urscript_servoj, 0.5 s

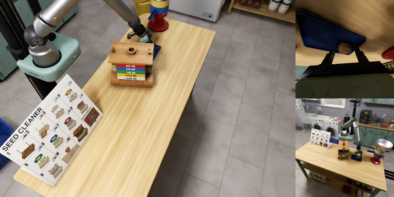R joints -47 48 -3 97 -41 8 54, 520 440 35, 43 25 -87, -51 86 -1, 66. Torso joints 526. Base. Camera 955 -620 1052, -23 53 -82, 91 41 1
servoj([-0.8285, 0.8383, -0.0585, 1.6966, -0.7122, 0.1434, 0.9487])
rq_move(102)
set_torso([0.526])
set_base([0.000, 0.000, 0.0000])

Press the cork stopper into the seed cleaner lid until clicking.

rq_move(186)
set_base([0.000, 0.000, 0.0002])
